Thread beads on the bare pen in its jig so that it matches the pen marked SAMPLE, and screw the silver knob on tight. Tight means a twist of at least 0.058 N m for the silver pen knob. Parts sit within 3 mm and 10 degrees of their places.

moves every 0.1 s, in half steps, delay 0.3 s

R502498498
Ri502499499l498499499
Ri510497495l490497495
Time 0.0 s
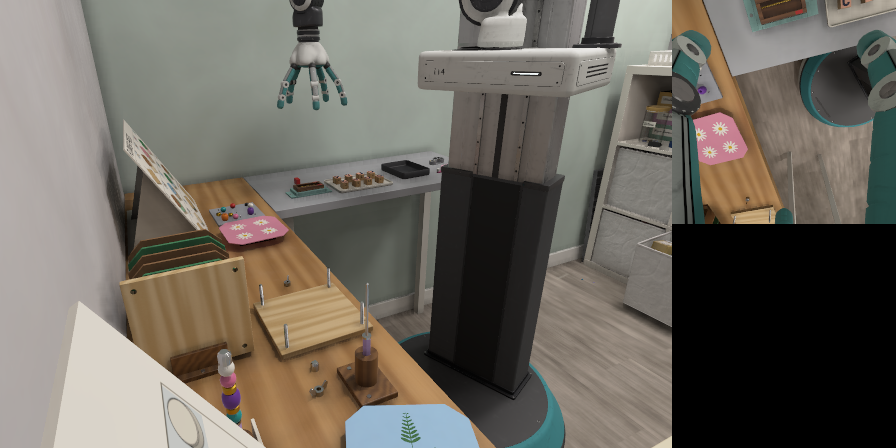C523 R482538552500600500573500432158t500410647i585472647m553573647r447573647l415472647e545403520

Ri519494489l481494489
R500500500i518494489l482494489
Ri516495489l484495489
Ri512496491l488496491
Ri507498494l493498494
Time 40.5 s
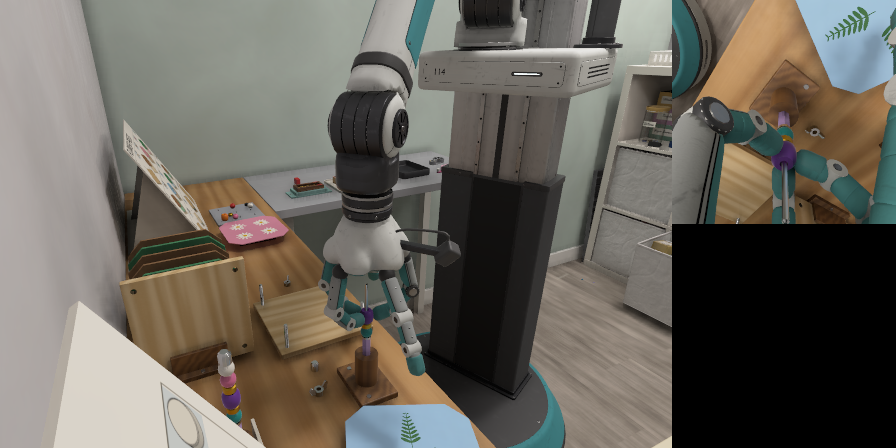C523 R508586366500600500401500485015t500485632i604466637m509512632r491512633l397466637e542451429

R499496504t500499500m501501500r499501500
R499480504t500497500m502502500r498502500
R500460502500498500500i501500500r498502500
R500432502i505499496m501502500l495499496
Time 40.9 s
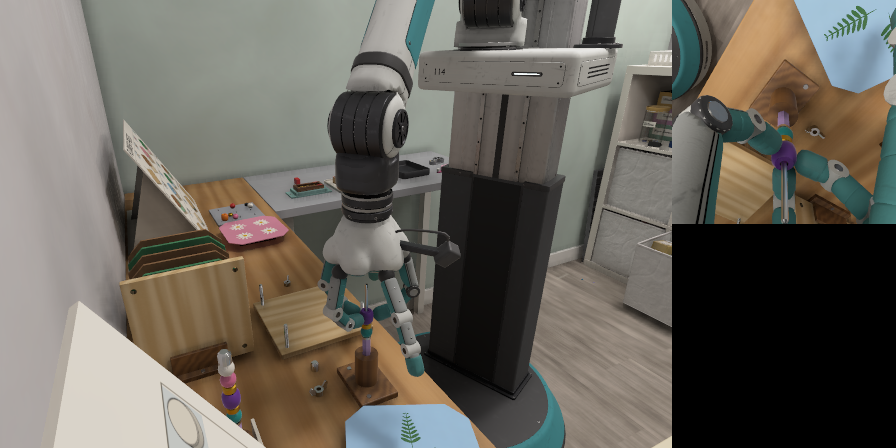C523 R508586366500600500401500486017t500483632i604466637m510513633r490513633l397466637e542451429

R497416508i506498495r499501500l493498495
R483426536500504498500l493498495
R467450566498506498500i503499497l495498496
R454474589498508498500l497499498
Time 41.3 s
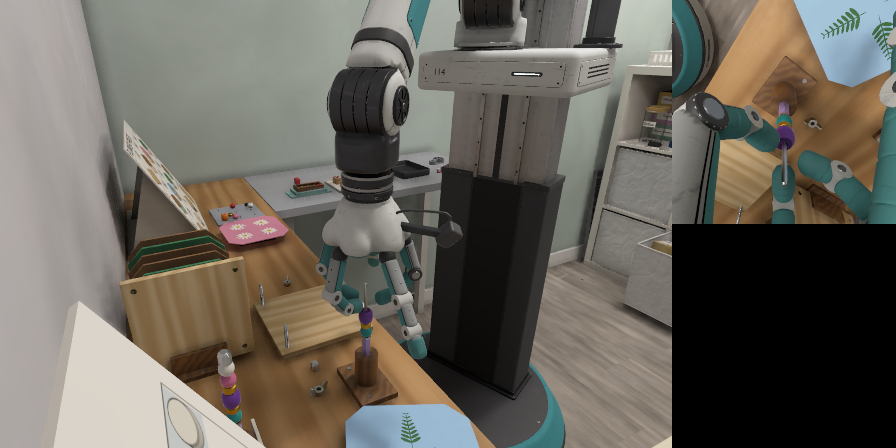C523 R508578366500600500401500485022t500481632i606466635m511515633r489515633l396466636e543445431

R450492600498510498500
R447498604498510498500
R447498604500510500500l499500499
R447498604500512500500
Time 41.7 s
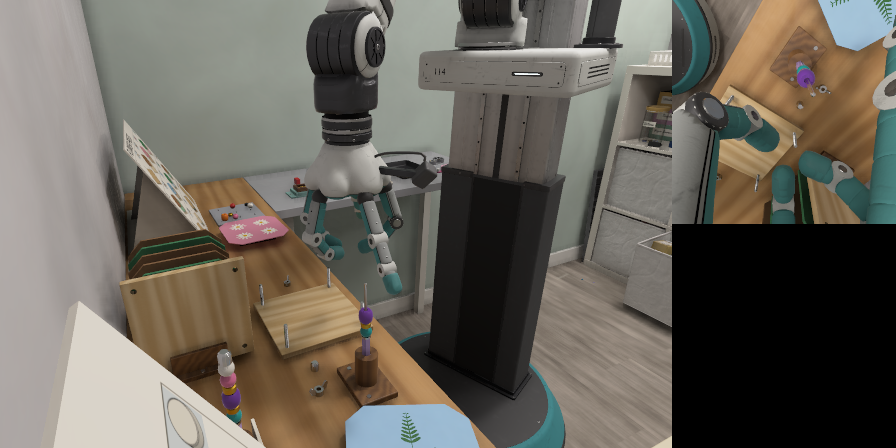C523 R501566378501600499401501489023t500480632i606466635m511516633r488515633l388464630e541432440

R448498602498512498500
R447500604498510498500
R447504604500510498500
R449510604500510498500l498499498
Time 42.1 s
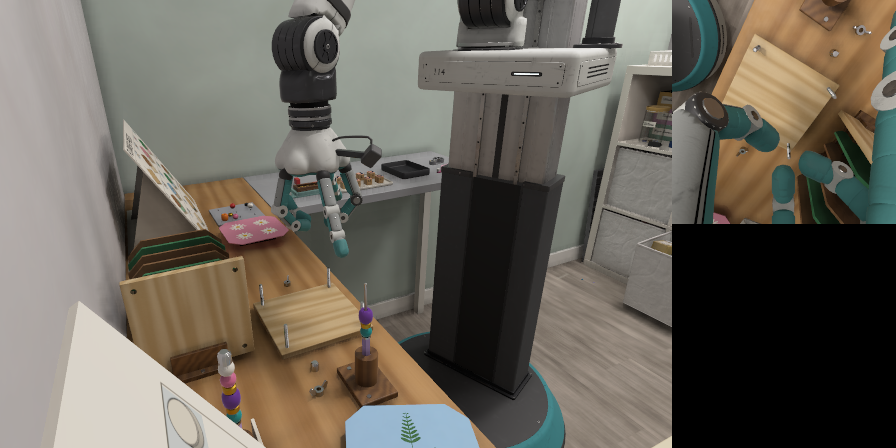C523 R489566401502600498400502498023t500480632i605466636m511516633r488516633l389464631e534426451

R450514602498510500500
R450518600498510500500
R450522600500510498500
R450524600500510498500
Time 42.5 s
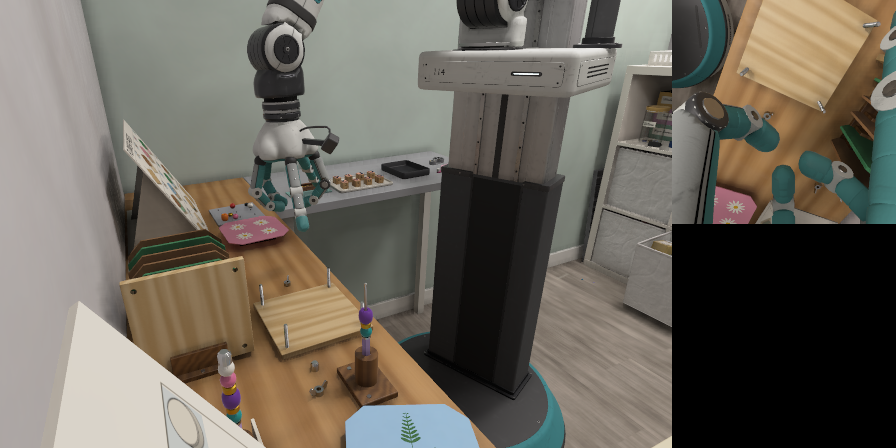C523 R478568424504600496400504506023t500480632i605466636m511516633r488516633l389464631e526425462

R450524600500510500500
R450524600500510500500
R450524600498510498500
R450524598498510498500
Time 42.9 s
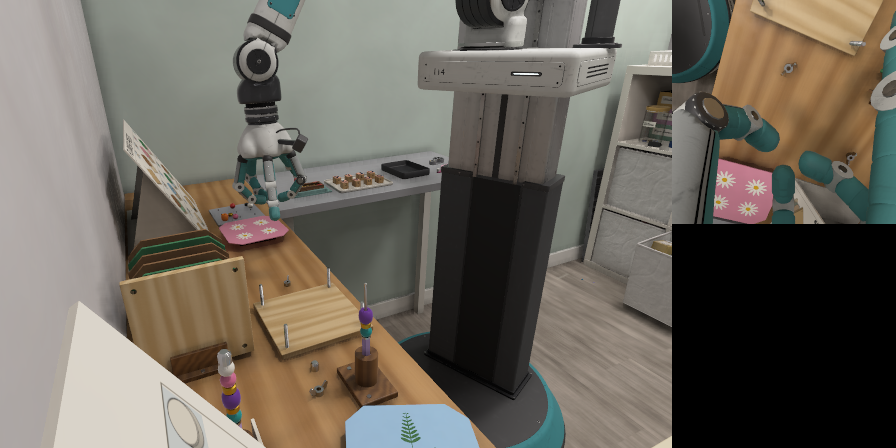C523 R466573446505600495401505513023t500480632i605466636m511516633r488516633l387463629e518427473

R450524598500510498500
R450526598500510500500
R452526598500510500500i505498496
R452524600500510498500
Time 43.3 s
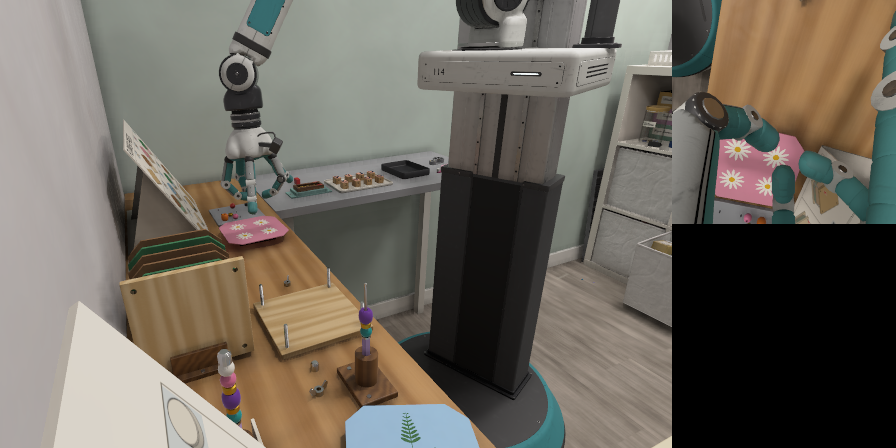C523 R454579468506600493403507521023t500480632i605466636m511516633r488516633l387463629e509433486

R452524598500510498500
R450524598500510500500i504499497
R450524598500510500500i504499496
R452524598500510498500
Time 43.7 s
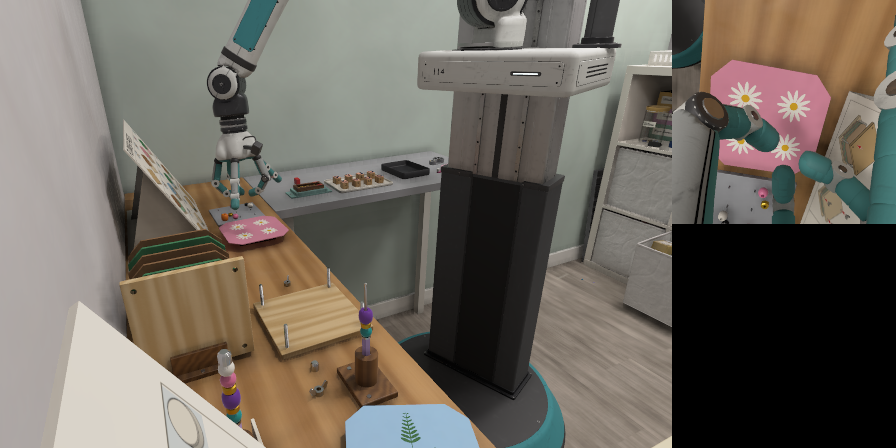C523 R443585490507599492405509528023t500480632i607465634m511516633r488516633l387463629e502443498

R453526596500510498500i503499497
R458532587500508500500
R466538574500506500500
R480536546500504500500
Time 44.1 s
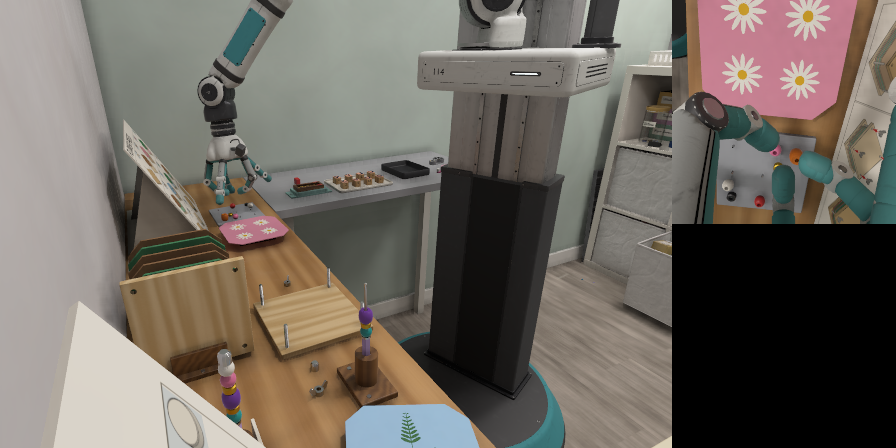C523 R431591512508599490407511536023t500480632i611464631m511516633r488516633l387463629e498456511

R491532521
R497518506
hold
hold
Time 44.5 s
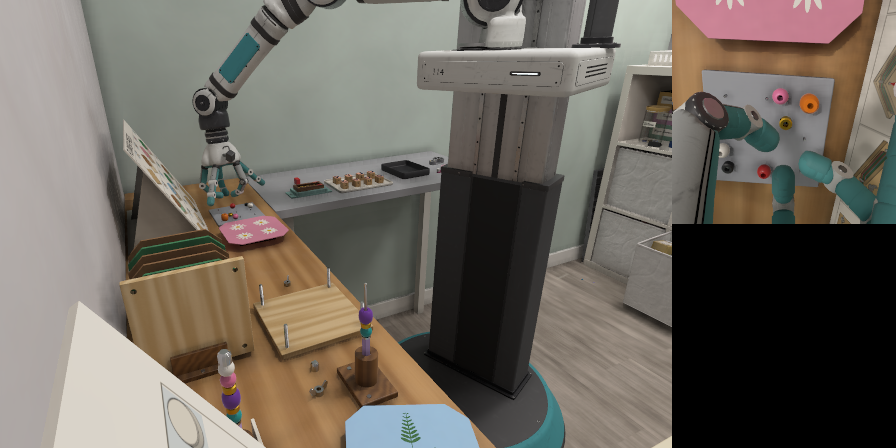C523 R423599528509599489409513540023t500480632i613463629m511516633r488516633l387463629e495473519

hold
R504498501500502500500
Rt500501500m499498500r502498500
R504504499t500502500r502499500
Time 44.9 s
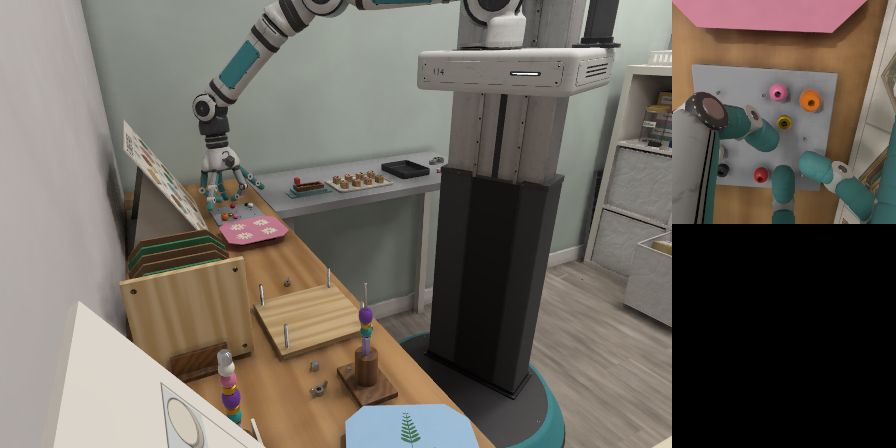C523 R423601529509599489409512540023t500480632i613463629m511516633r488516633l387463629e495476520

R505510497t500502499i499500501m499498499r502498499l501500501
R505512497t500501501i501500500m499499500
R502512498t500501501
R502514498t500502499i499501501m498498499r501498499
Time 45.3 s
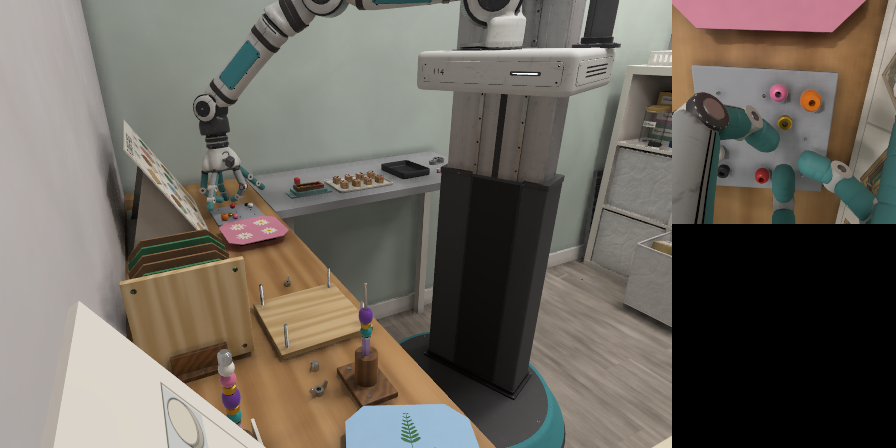C523 R423602529509599489410512541021t500481632i613463629m511515633r489515633l387463629e495476520

R505516497t500501500i499500500m499499500r501499500
R505516497t500502499m499499499
R504512499t500504498i500499500m498497498r502498498l502501502
R504510499t500501500i503499497m500499500r500499500l500500499
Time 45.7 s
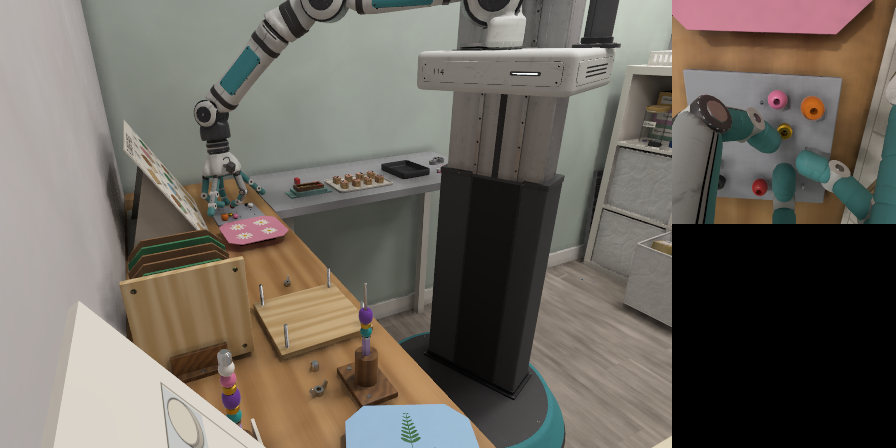C523 R423606528509599489410513541018t500483633i612464630m510514633r490513632l388463630e495479519

R502510498t500502499i503499498m499498499r501498499l501500501
R502508498t500499501i504499496m501501501r499501501l498500498
R504506499t500499501i503499497
hold
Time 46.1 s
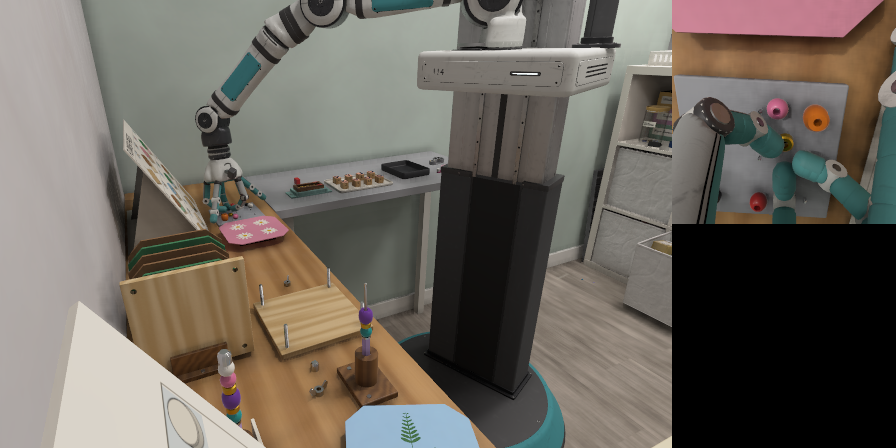C523 R424609528509599489410513541012t500486631i609464632m508511631r492512631l389464631e495482519

Rl498499498
Rr500500501
hold
Rl499500499
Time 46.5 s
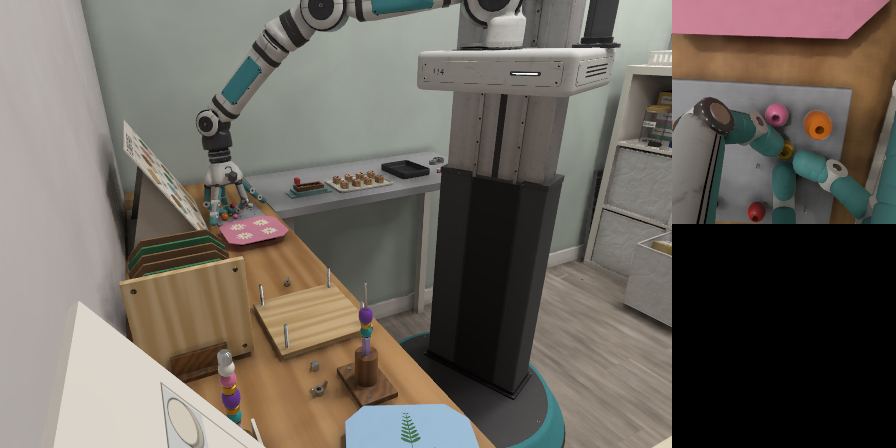C523 R424611527509599489410513541014t500485632i612463629m509512632r491512632l389464631e495483519

R502498500
Rt500503501m498498501r502497500
Rt500505501m497497501r503496500
Rt500505500m497496500
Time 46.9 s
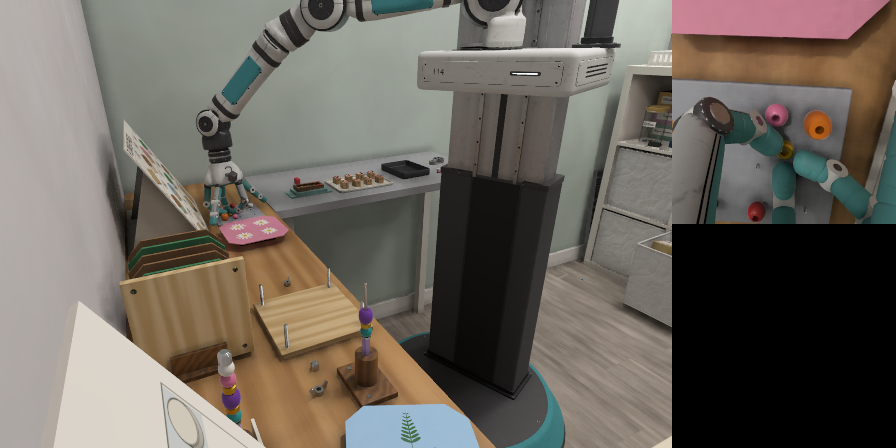C523 R424611527509599489410512541014t500485632i613463629m509512632r491512633l387463629e495483519

Rt500502498i499501501m499498498r502498498l499499499
Rt500502498i496502504m499498498l501500501
Ri495502505l502500502
R502488500i494502505m499499499r501499499
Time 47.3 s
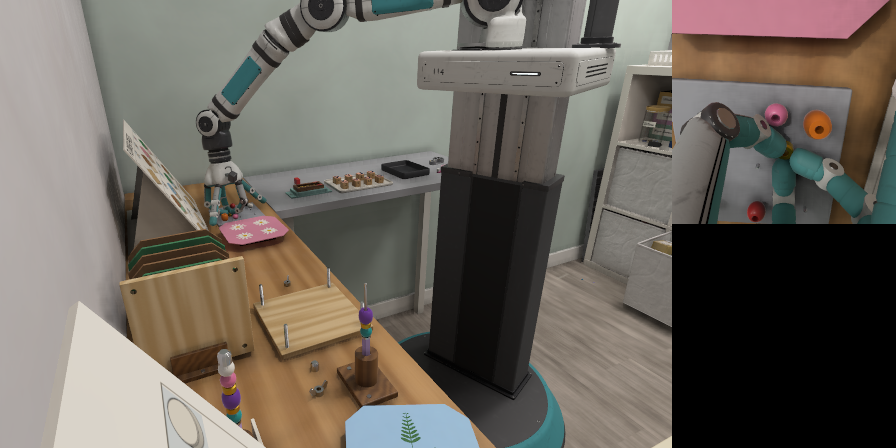C523 R424611527509599489410512541008t500489634i613463629m507510633r493510633l389464631e495483519

R502470500i497501503l502501502
R510454483500498502500i499500501
R527448453500492502500t500501499i498500501l501501501
R541454425500486500500i500499500
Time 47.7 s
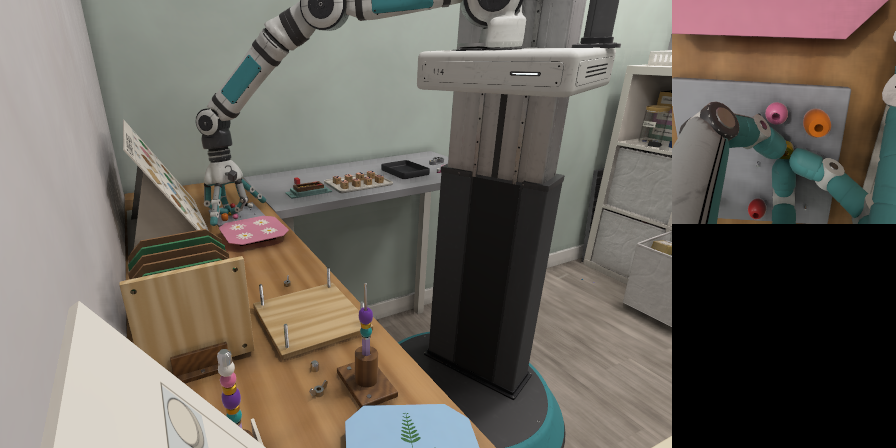C523 R424609527509599489410513541008t500489633i607465634m508510632r493509632l391464632e495483519

R551466406500484500500l501500501
R555472396500482500500i499501501
R555474396500482500500i501500500
R555474396500482500500
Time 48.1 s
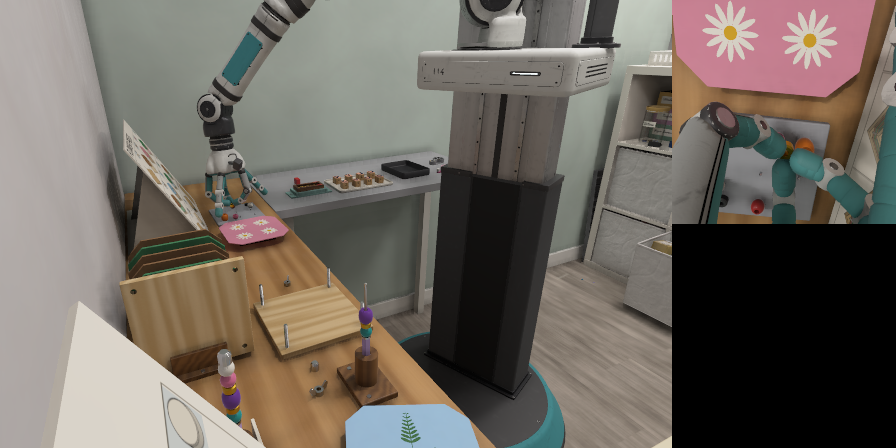C523 R430600515508599490407511534008t500489633i607465635m508510632r493509632l392465634e495467514

R557474397500482500500
R557474397500482500500
R555476396500482498500
R555476396500482498500
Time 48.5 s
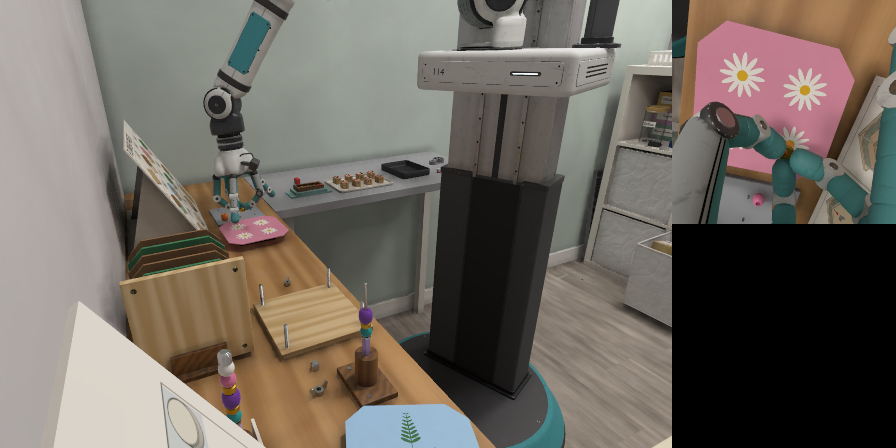C523 R442594492509599492403510521008t500489633i607465634m508510632r493509632l392465634e498453501

R554474398500482500500
R554474398498482500500
R557474397498482500500
R555474396500482500500
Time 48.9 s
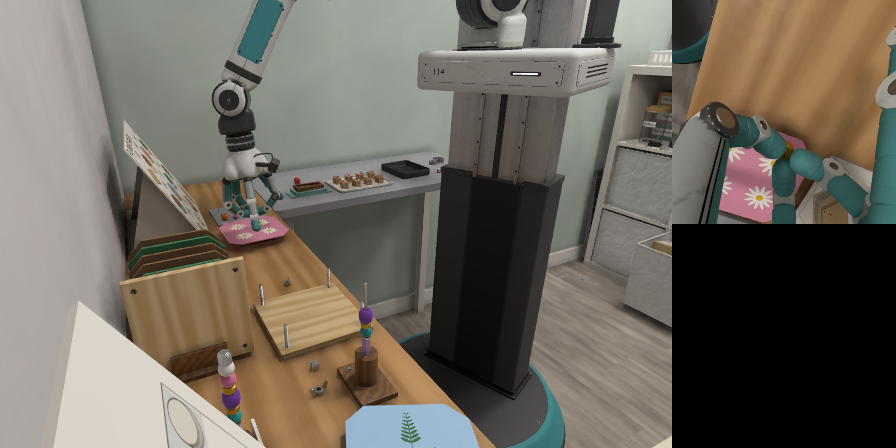C523 R454589468510599494401511507008t500489633i607465635m508510632r493509632l392465634e503444486

R555474396500482500500
R554476398498482498500
R554476398498482498500
R554476398498482500500
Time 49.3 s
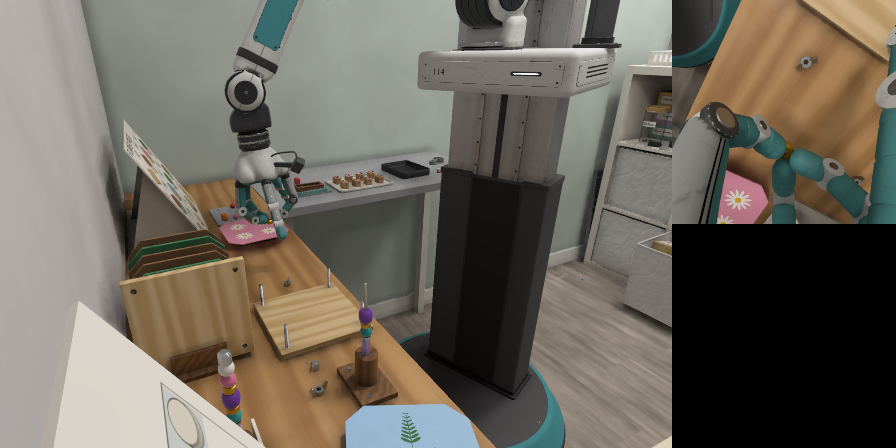C523 R466584445510599496401510493008t500489633i607465635m508510632r493509632l392465634e511437473

R552474398498482500500
R552474398498482498500
R554476398500482498500
R554476398500482500500
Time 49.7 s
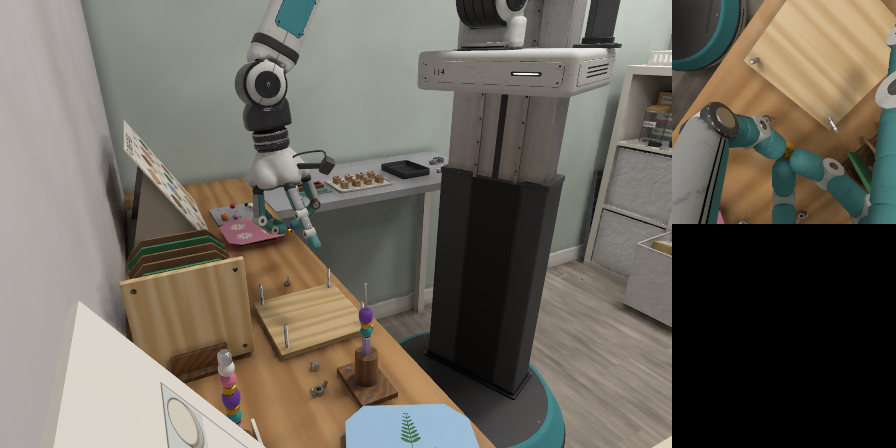C523 R478579422511599497403510479008t500489633i607465635m508510632r493509632l392465634e519434460

R554476398498482500500
R554476400498482498500
R552474400498482498500
R550476402498484498500
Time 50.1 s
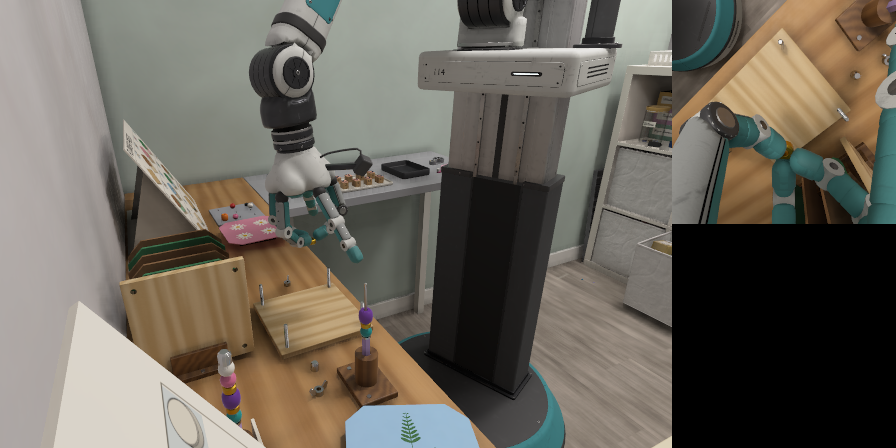C523 R490574399512599500407511466008t500489633i607465635m508510632r493509632l392465634e528434449

R549478408498484498500
R541484425498486498500
R527494451498490500500
R514500474
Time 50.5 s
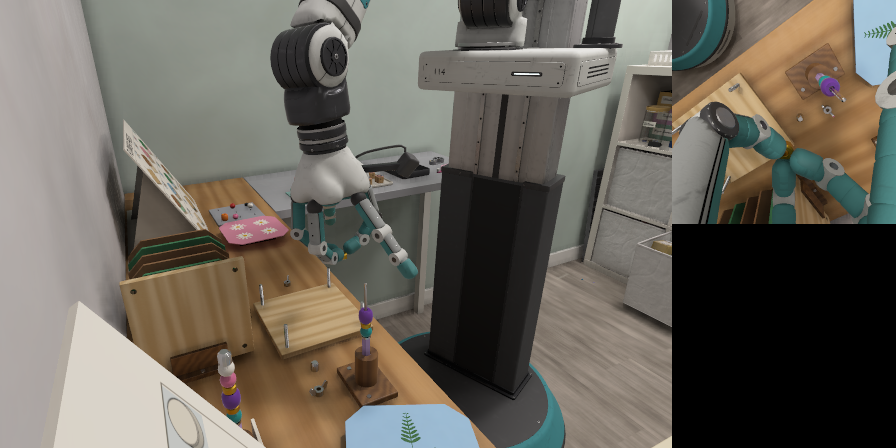C523 R502569376513599501412512454008t500489633i607465635m508510632r493509632l392465634e537438439

hold
hold
hold
R501508504
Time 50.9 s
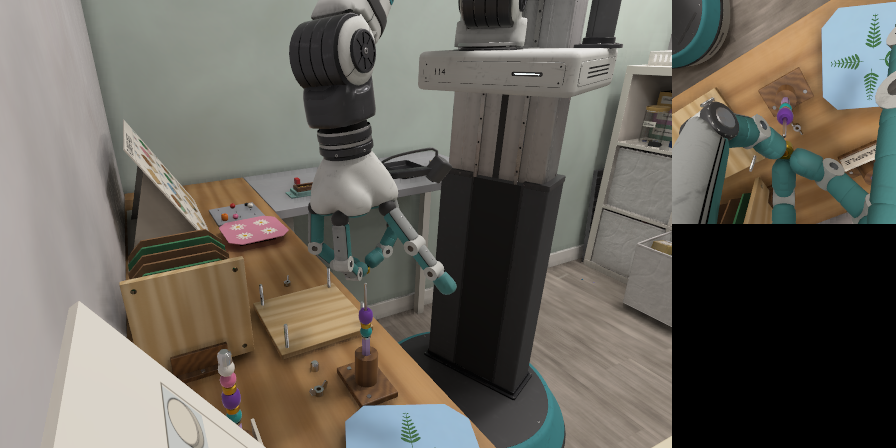C523 R507568365513599501415512448008t500489633i607465635m508510632r493509632l392465634e541442434

R501520504
R501522504
R499518504
R501524504
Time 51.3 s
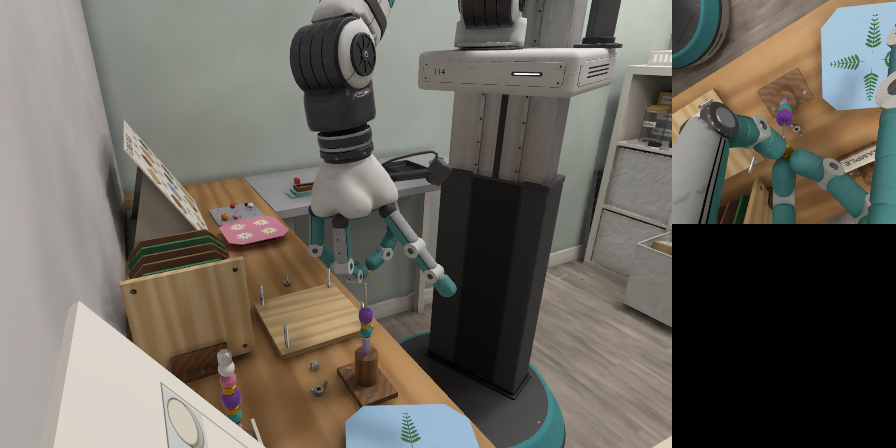C523 R507569366513599501415512448008t500489633i607465635m508510632r493509632l392465634e540443434

R502532502
R502538502
R502536502
R502522502
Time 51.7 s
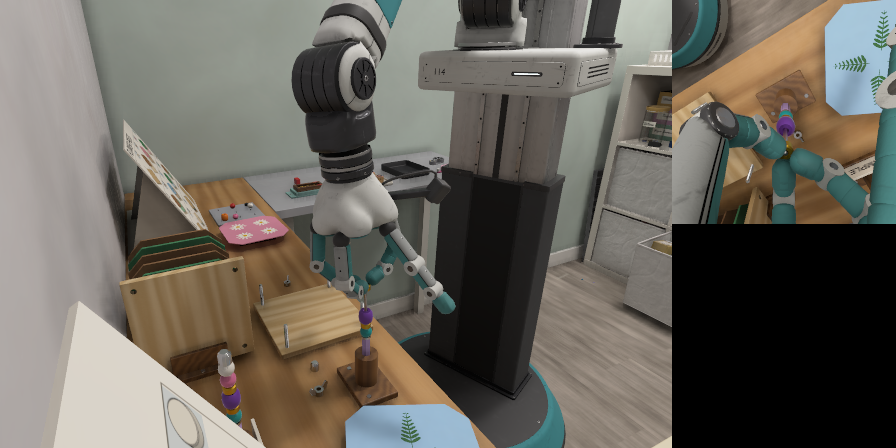C523 R508575366513599501415512448008t500489633i607465635m508510632r493509632l392465634e540446432

hold
hold
hold
Rt500498502m501501502r499501502
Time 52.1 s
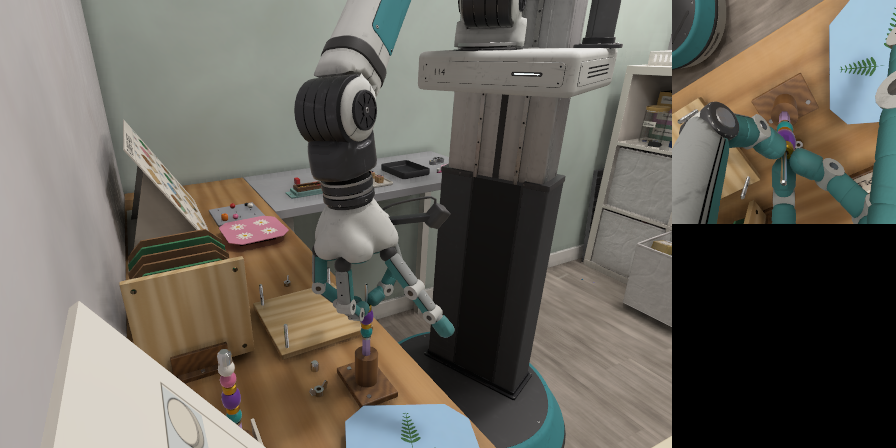C523 R508582366513599501415512448008t500489633i607465635m508510632r493509632l392465634e539451430

Rt500483511i503499498m508512510r490514512l498500499
Rt500452519i504499497m523532518r475534519l497499497
Rt500439514i504499496m538553514r465549515l496499496
Rt500445504i504499496m536550505r468544505
Rt500464496i504499496m521530499r479529498l497499498
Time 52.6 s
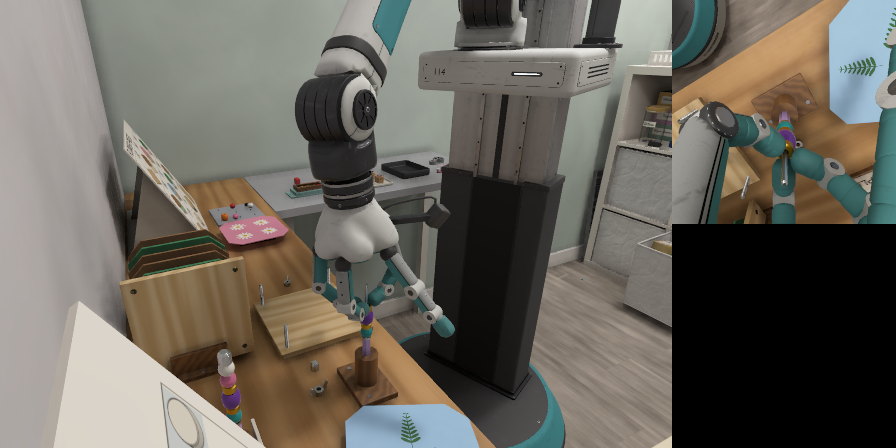C523 R508582366513599501415512448014t500485636i607465634m509512635r491512636l392465634e539451430

Rt500481495i502499498m512517495r487519495
Rt500491497r492512496l496499496
Ri502499498
Rt500499500i504499496l497499497
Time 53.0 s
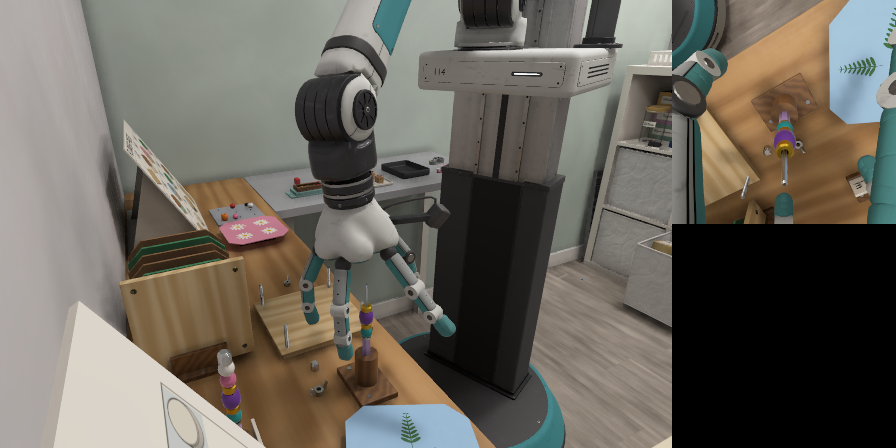C523 R508582366513599501415512448142t500419649i609465633m547565650r455561650l392465633e539451430

R499488504t500512500m498498500r502497500
R499470504t500515500m496494500r504494500
R499446504m494492500r506491500
R500420502t500507500m494491500r506491500
